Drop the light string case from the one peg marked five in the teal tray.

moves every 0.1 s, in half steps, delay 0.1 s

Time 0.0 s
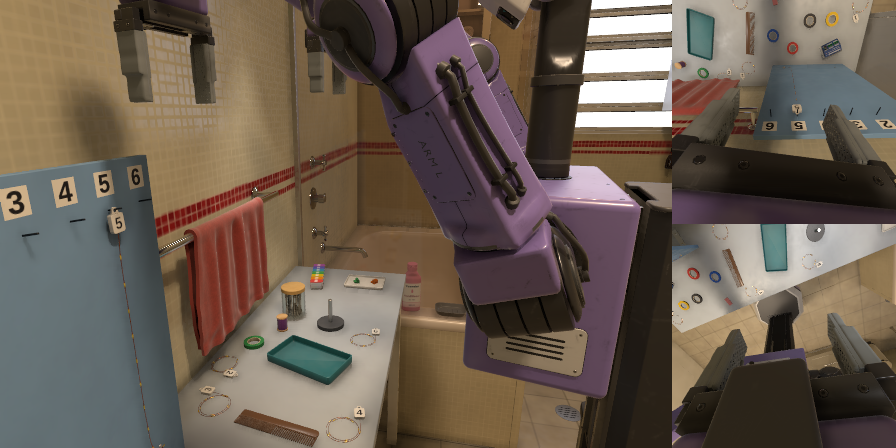C515 R497490477500600500543500590094e569478471 L451496386500600500457500410094e510480342

hold
B497500495
B490500484
B480501467
R510496501 L508496503 B471501452
R516496502 B464502441
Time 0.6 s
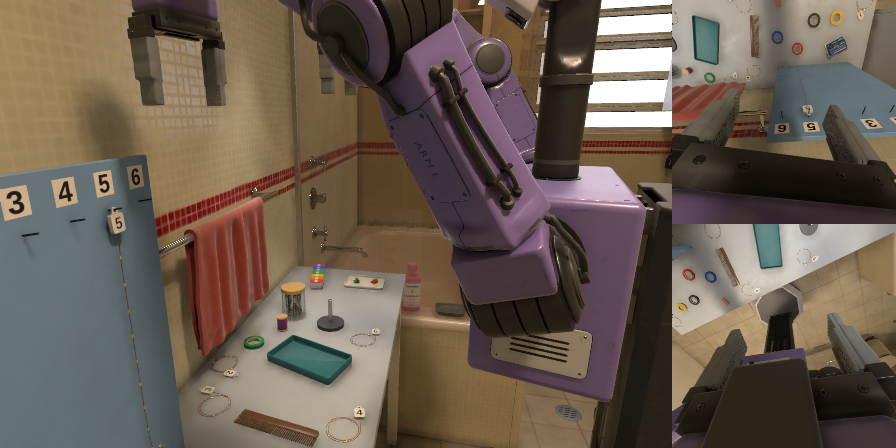C515 R510490482501600500550500586094e582478469 L455497394501600500450500414094e513480345

B459502434
R506498499 B457503430
L500500498 B458503432
B461502438
B467502449
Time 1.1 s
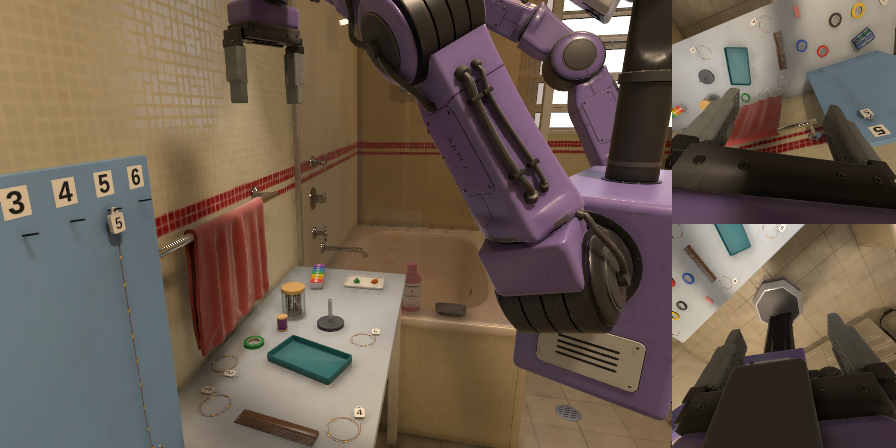C515 R557490486500600500572500570094e619478457 L482496417500600500428500430094e521480354

L496502499 B474501459
L494502499 B484501475
R492502503 B494500490
R488502502 L490504499
hold
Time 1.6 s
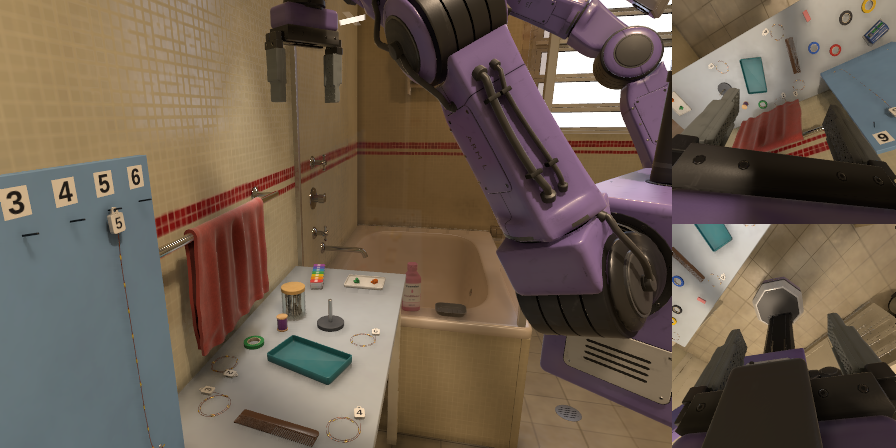C515 R568489485500600500576500565094e631478451 L488496421500600500424500435094e524480356

hold
hold
hold
hold
hold
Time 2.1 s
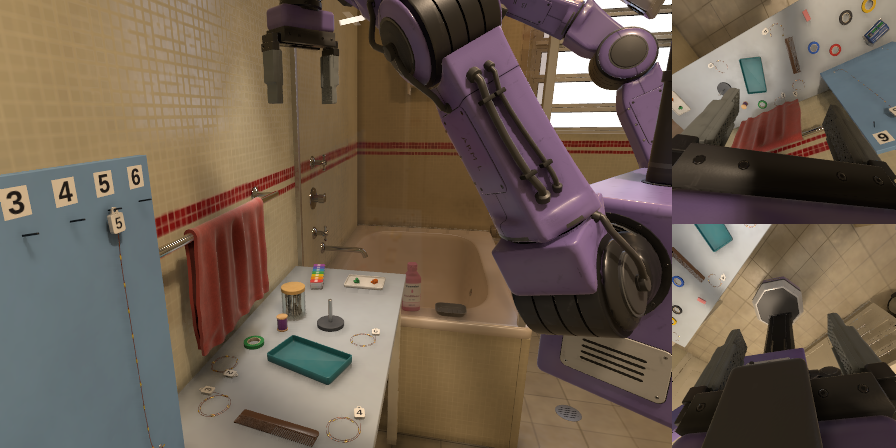C515 R568490485500600500576500565094e630478451 L488496421500600500424500435094e524480356

R496502503
hold
hold
hold
hold
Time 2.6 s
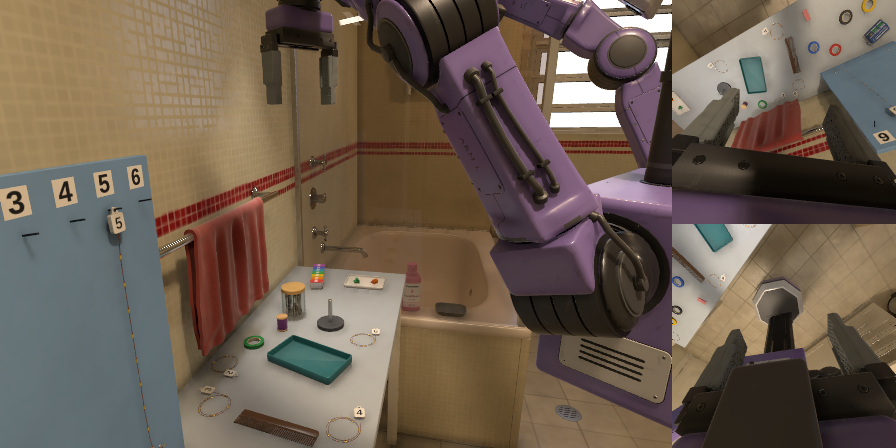C515 R568490486500600500576500565094e631478451 L488496421500600500424500435094e524480356

hold
L496506501500502500500
L492514503498508498500
L489530508498518498500
L482546513496528499500e465522499
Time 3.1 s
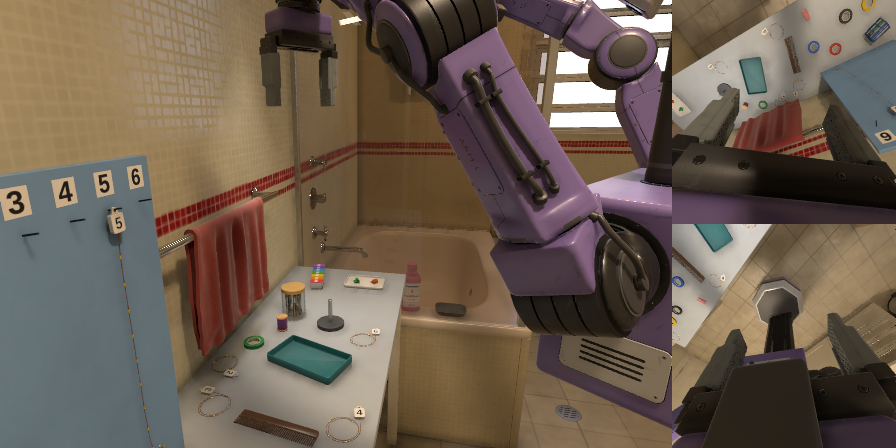C515 R568490486500600500576500565094e631478451 L487498421500600499421500438094e523481356

L474564516496538499500e451532495
L466578519498548498500e440544493
L462588520500556498500e434554489
L459596522504564499500e427564484
L457598522508570503500e422574479
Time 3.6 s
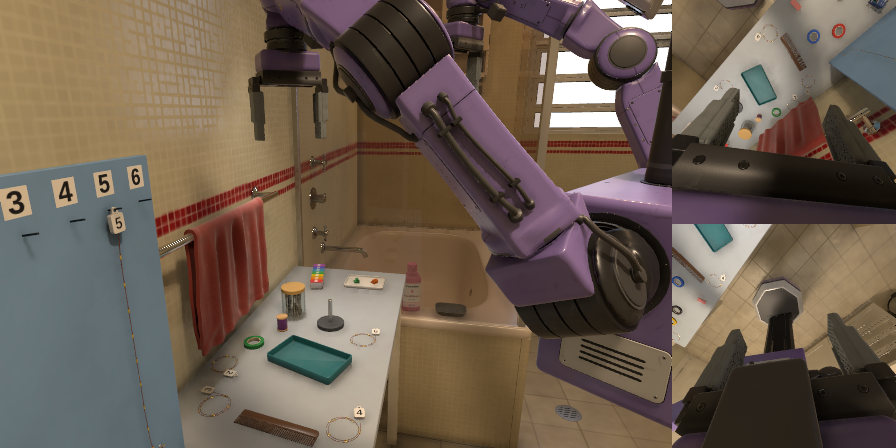C515 R567490486500600500576500565094e630478451 L479516426501600498404500473094e511490355

L453596523515574508500e423586469
L446590520522576513500e425596458
L439578513529576520500e430604448
L428562502533572530500e438610436
L417542488536566539500e451612424
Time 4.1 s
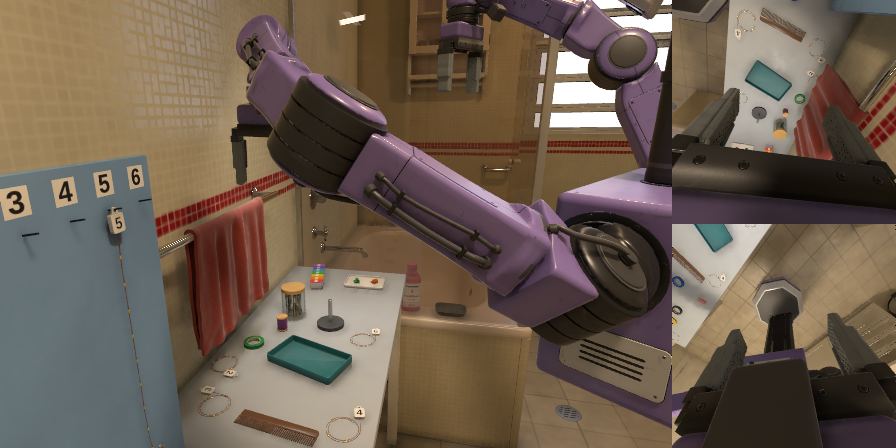C515 R567490486500600500576500565094e631478451 L469532429493599514403490522094e496509347

L405518469538556551500e465612412
L393494445537548561500e481606400
L383468418531536574500e498598391
L381440390523526586500e514586387
L387414365512516595500e530568385
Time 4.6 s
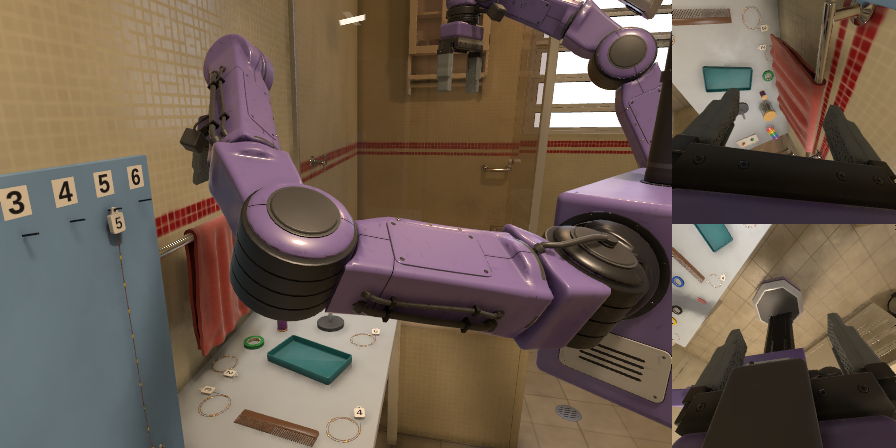C515 R567490486500600500576500565094e631478451 L446531418462582543430444544094e492531327

L402392342499508601500e543552381
L427386331481504606500e558534382
L459408344456504601500e567520393
L490454378432508589500e569506407
Re500500500 L513506421415512571500e565490422
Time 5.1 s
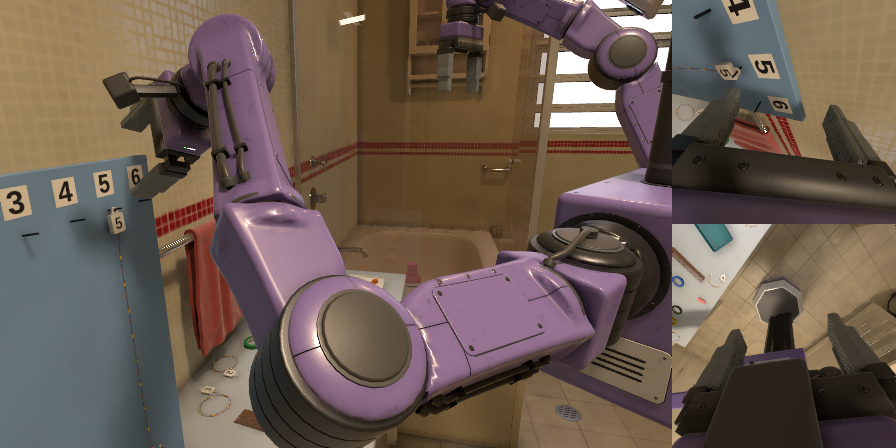C515 R568490485500600500576500565094e631478451 L432513387419544538485421560094e503538304

L526544456409516554500e563474436
L533560477409518540500e555470449
L535558489414518531500e547462463
L536554495423518525500e540464472
L532546499434516520500e533464479
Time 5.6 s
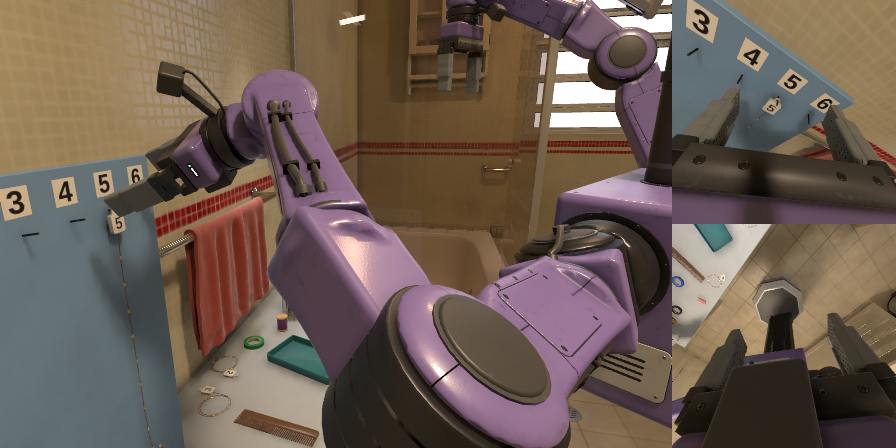C515 R568490486500600500576500565094e631478451 L438523380410535524514471595094e514532293

L529538502448514516500e526470486
L523528503461512510500e521474491
L514520502475508506500e513486494
hold
hold
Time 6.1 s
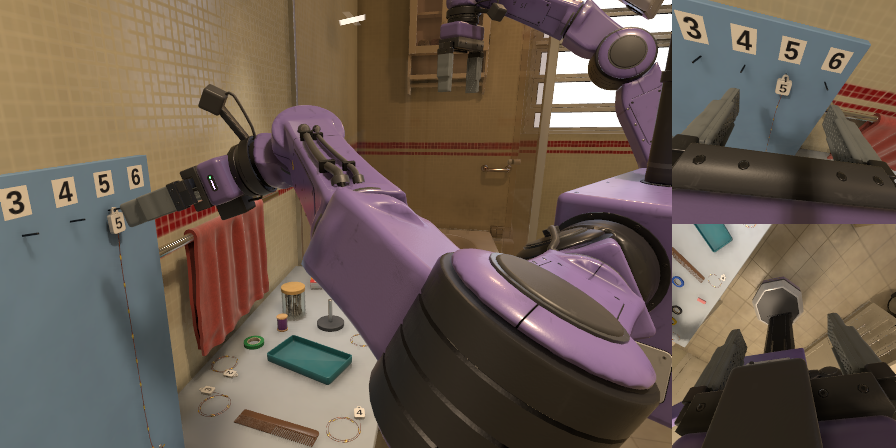C515 R568490486500600500576500565094e630478451 L442528380408534522523500597094e518528291

hold
hold
hold
L492504503500500500460
L479508505500500500460e485514506
L457518510500500500460e470530515
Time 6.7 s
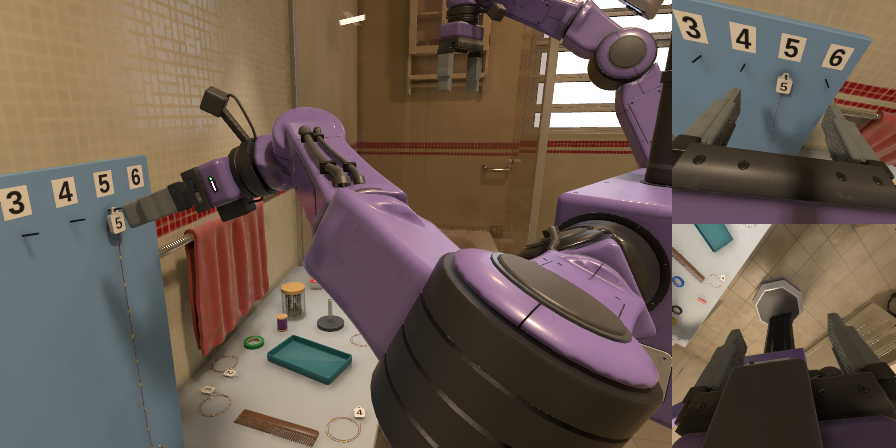C515 R568490486500600500576500565094e630478451 L442529381409534522523500597061e517528291

L437524513500500500477e459540524
L432526516e457542526
L436524515e463534526
L451518513e473524520
L467512509e482516515
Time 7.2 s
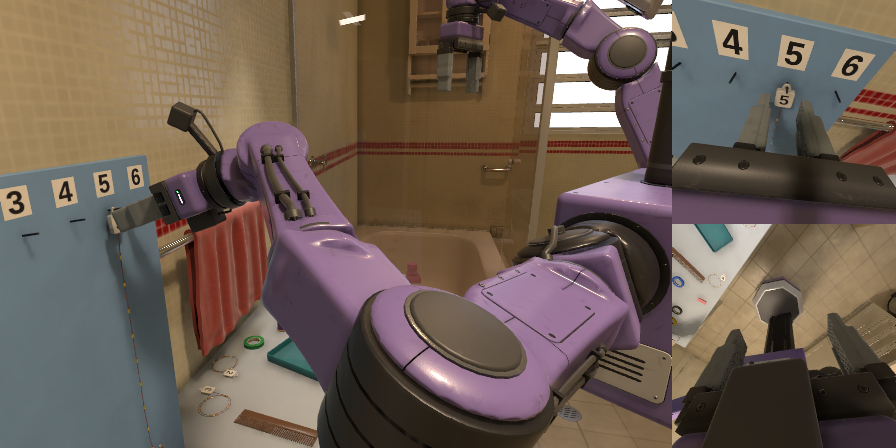C515 R567490486500600500576500565094e631478451 L429534383409535522523500597031e509536296

L482506505e491512505
hold
hold
hold
hold
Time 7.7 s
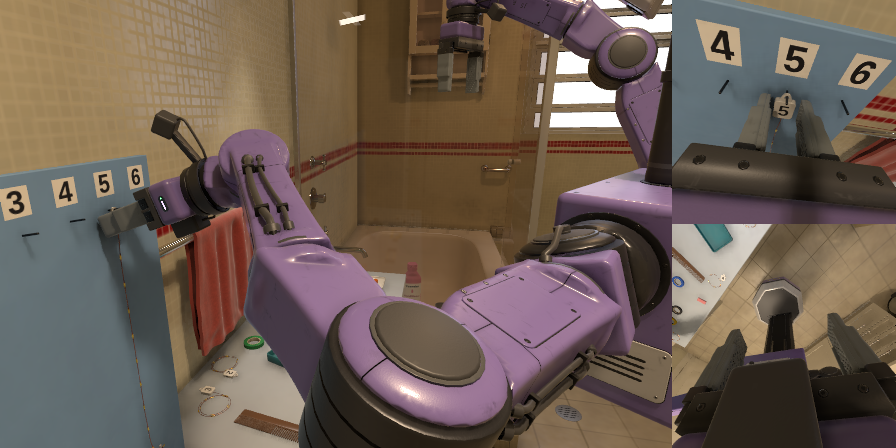C515 R567490486500600500576500565094e631478451 L426535384409534522523500597031e508537297

L502500500500500500497
hold
L500500500500500500497
hold
L500498500500500500497
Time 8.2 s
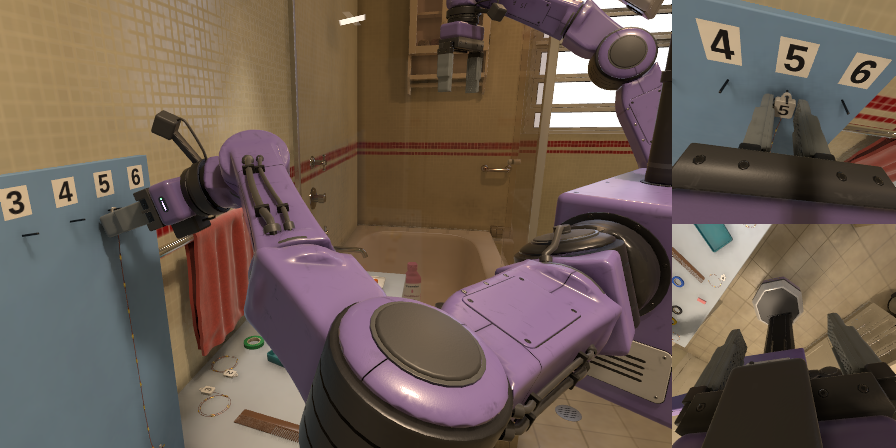C515 R568490486500600500576500565094e631478451 L426535384409534522523500597022e508537297

hold
L500498500500500500497
hold
L500500500
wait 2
L504500499500500500490
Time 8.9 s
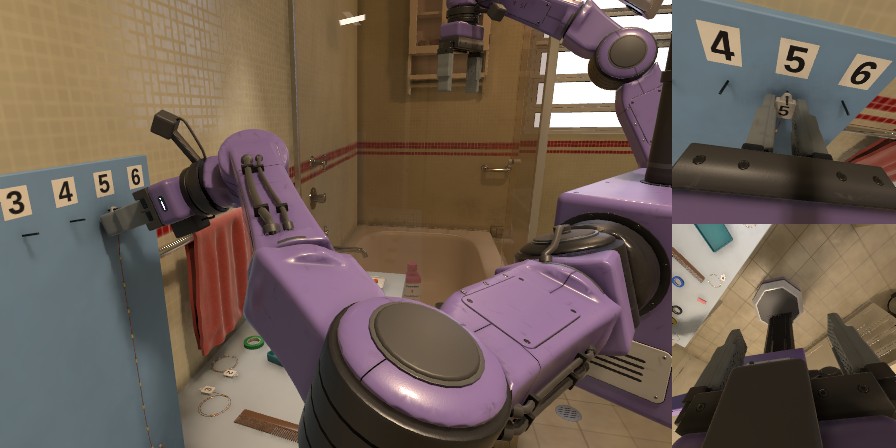C515 R568490486500600500576500565094e631478451 L426535384409534522523500597021e508537297

L508498499500500500490
L514496498500500500490
L520496497
L524496497
L528496496
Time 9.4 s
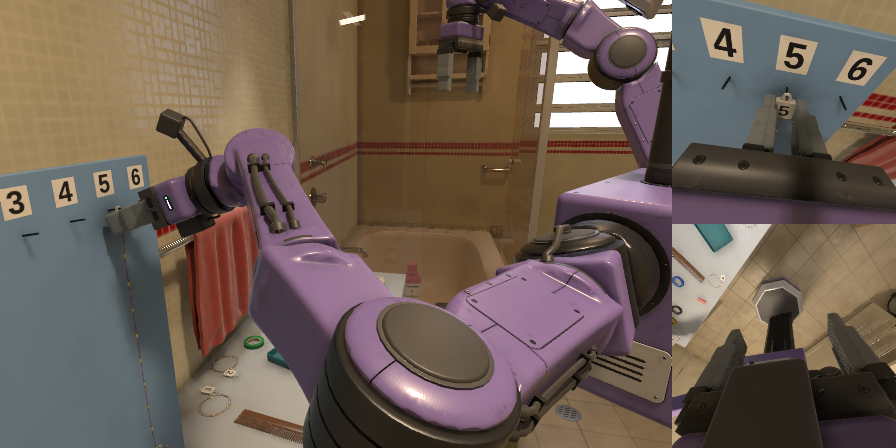C515 R568490486500600500576500565094e631478451 L430534384409534522523500597021e509537296

L532494499500502500500
L535494507500502498500
L541494516500504498500
L546496528499506496500
L550498541497506496500
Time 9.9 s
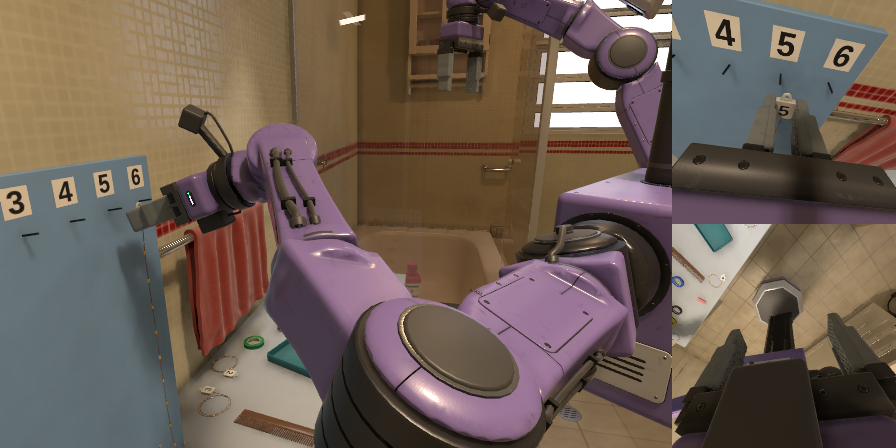C515 R568490486500600500576500565094e631478451 L438533386410535524526500597021e510536295

L552498551497508496500e470516527
L554498567497510494500
L552498579497512494500
L554500593497514492500
L555502603497516492500
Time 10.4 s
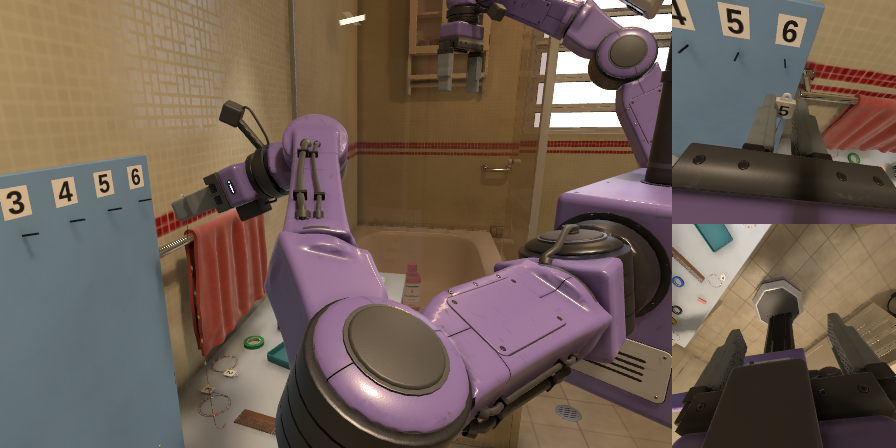C515 R568490486500600500576500565094e631478451 L448533399413539529532501595021e502540304

L559502611497518492500
L561502614495518493500
L563500616495518493500
L564500618497518490500
L564502618497518490500
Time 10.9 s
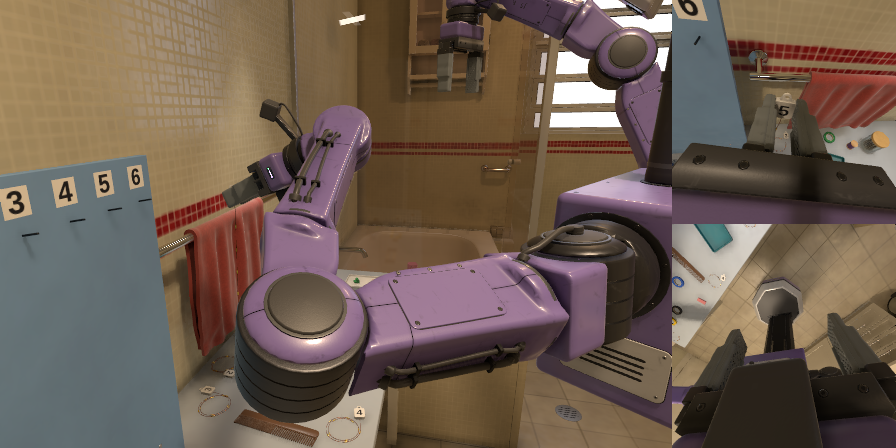C515 R568490486500600500576500565094e631478451 L462533425420546539545501589021e491541325

L564502618497518490500
L564500618497518492500e481498616
L562500618497518492500
L561502614497518492500
L558502609497518492500
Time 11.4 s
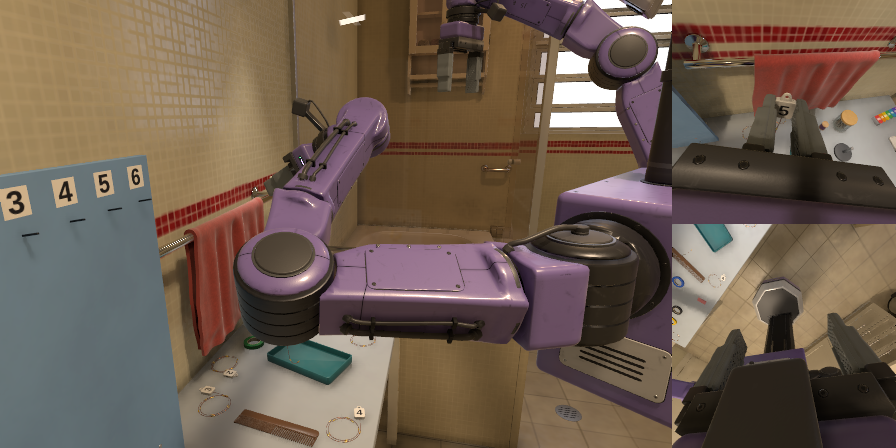C515 R568490486500600500576500565094e631478451 L473534446428551546554501584021e488540349

L555502599497518492500
L549500590497516494500
L542500577497512494500
L534500566497510496500
L528500555499508496500
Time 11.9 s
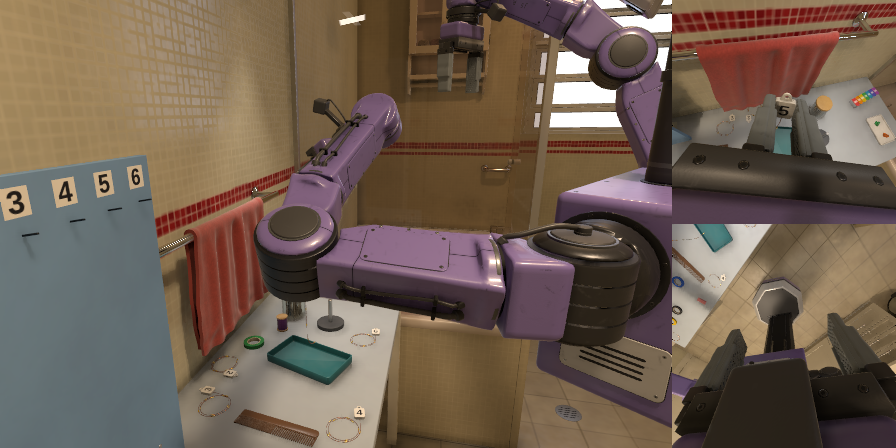C515 R568490486500600500576500565094e631478451 L483534465435556551562501578021e490538366

L522500543499508496500
L516500530
L511500521
L506500511500502500500
hold
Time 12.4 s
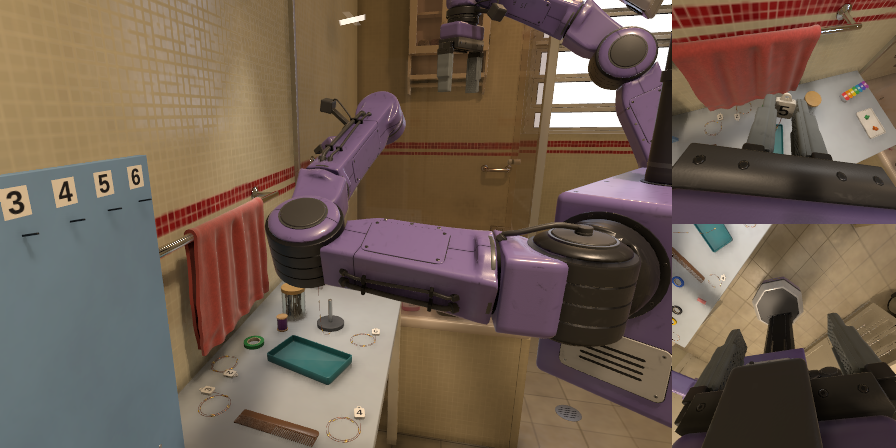C515 R568490486500600500576500565094e631478451 L487534471438557554565500576021e492538371

hold
hold
hold
hold
hold
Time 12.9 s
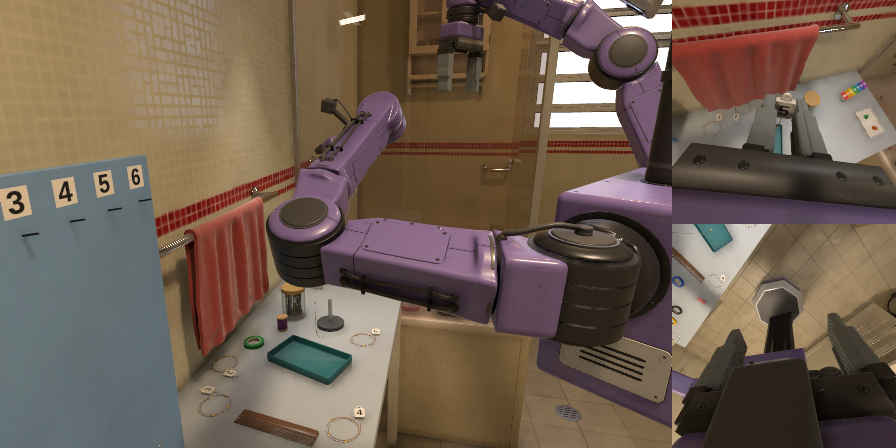C515 R568490486500600500576500565094e631478451 L487534471438557554565500576021e492538371

hold
hold
hold
hold
hold
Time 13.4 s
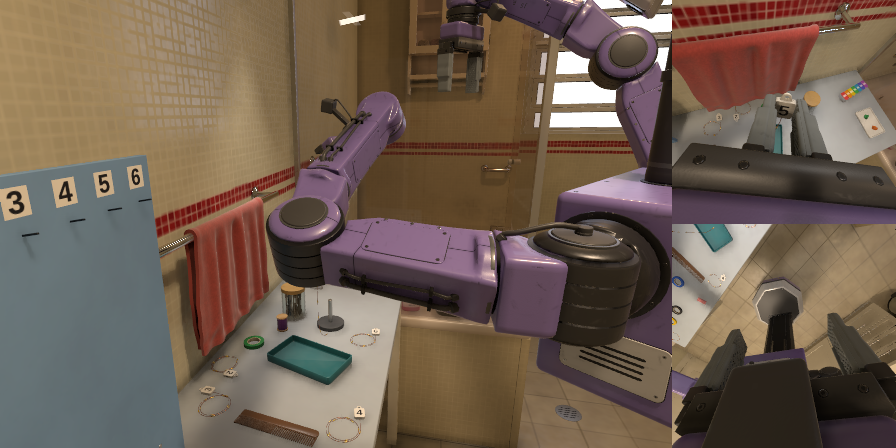C515 R568490486500600500576500565094e631478451 L487534471438557554565500576021e492538371

hold
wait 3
L502506500
L502516500e500512502
L500534500e498524498
L500550500e497532494
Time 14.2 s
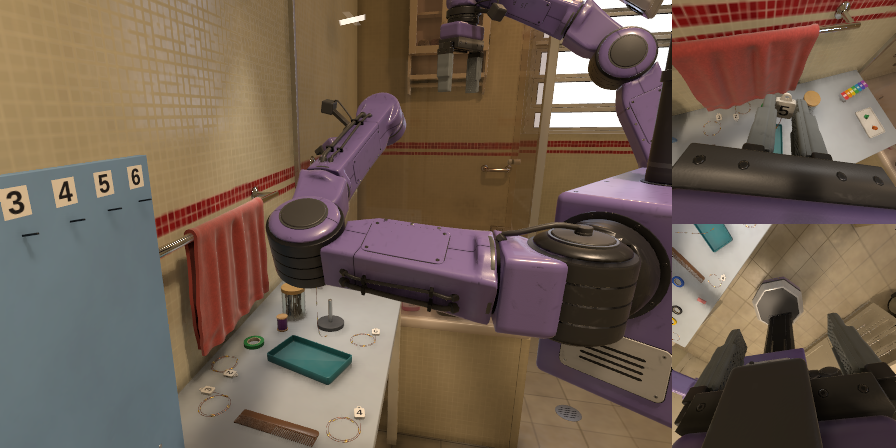C515 R568490486500600500576500565094e631478451 L487536471438557554565500576021e491539371

L498564498497498496500e497534492
L498572498495498495500
L500568500493500493500
L500560500493500491500
L500554500493500491500
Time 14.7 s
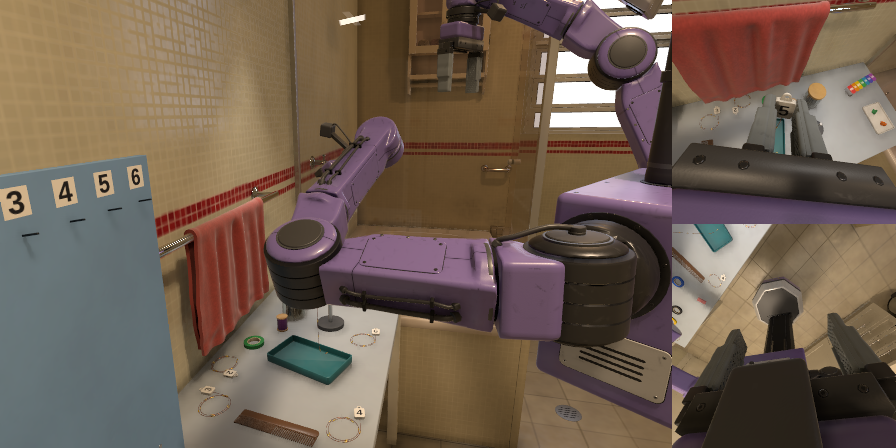C515 R568490486500600500576500565094e631478451 L487550471440561552565500576021e491546370

L498550500493500491500
L496548503495500493500
L497548505495500493500
L497548505495500493500
L495548505493500493500
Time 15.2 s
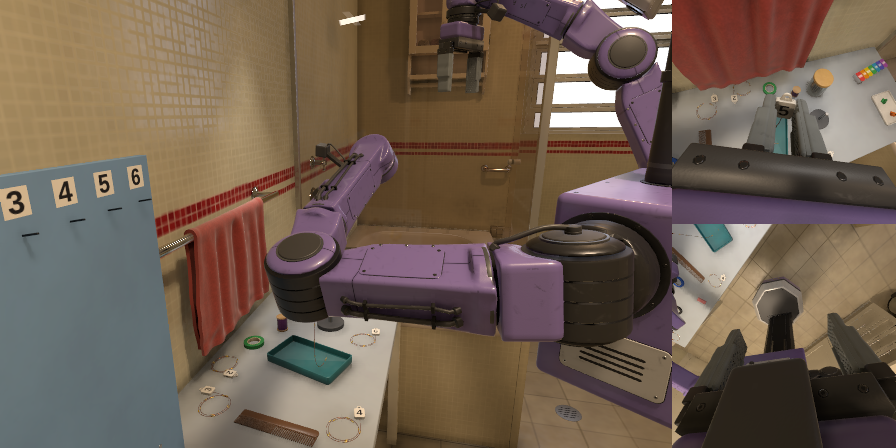C515 R568490486500600500576500565094e631478451 L486559472443566549565500576021e491550370

L495550505493500493500
L495550505493500493500
L495552505495500493500
L495554505495500491500e507532505
L493556505495500491500e507530505
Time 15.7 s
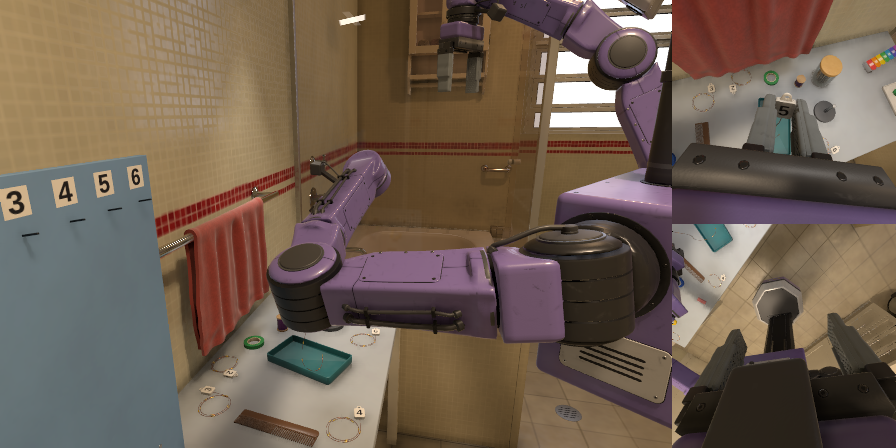C515 R568490486500600500576500565094e631478451 L485570473446571545565500576021e492554370

L493558505493500491500
L491558505493500493500
L492558503493502491500
L490558501493500491500
L490558499493500491500
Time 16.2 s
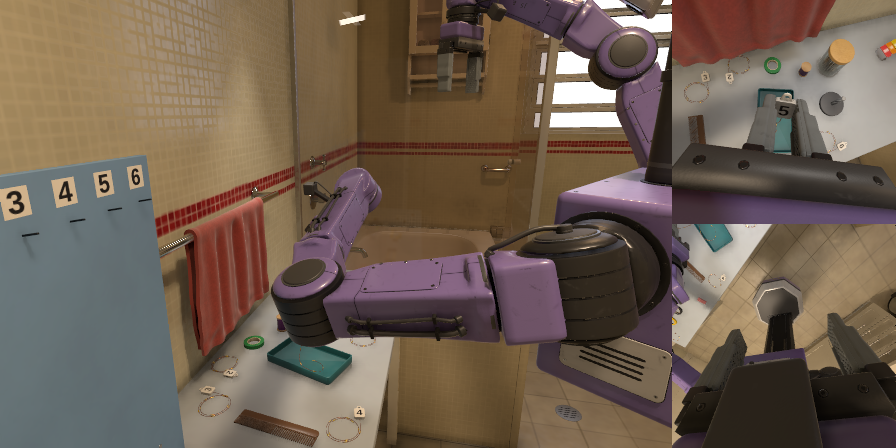C515 R568490486500600500576500565094e631478451 L483582474451577542565500576021e493559371

L488558500493500491500
L488558500493500491500
L488556500493500491500
L490556499493500491500
L490558499493500491500
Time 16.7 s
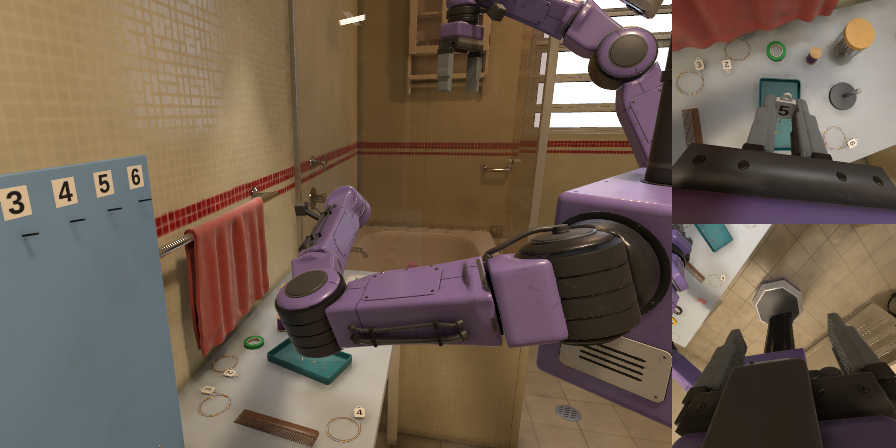C515 R568490486500600500576500565094e631478451 L481595474457582537565500576021e494563371

L488558500493500493500e511528504
L488558500493500493500
L490556501495500491500
L490558503495500491500
L492556503493500491500
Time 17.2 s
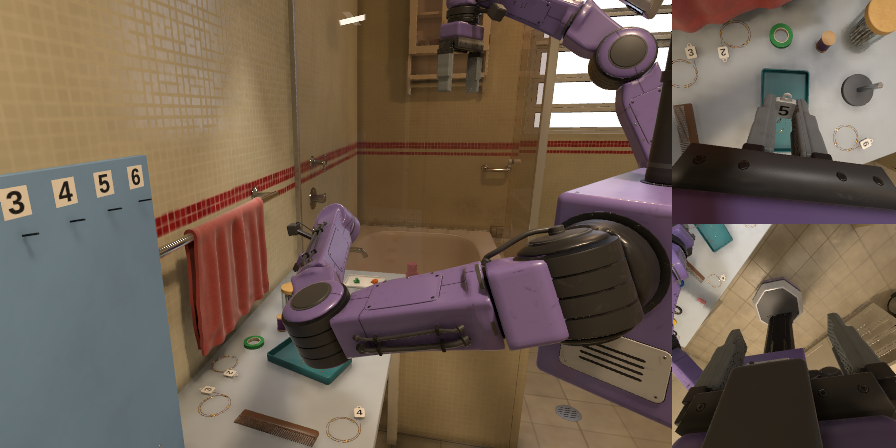C515 R568490486500600500576500565094e631478451 L478607474462587533565500576021e497567373

L492558503493500491500
L495558505493500491500
L493558505493500493500
L493556505493500493500
L495558507493500491500
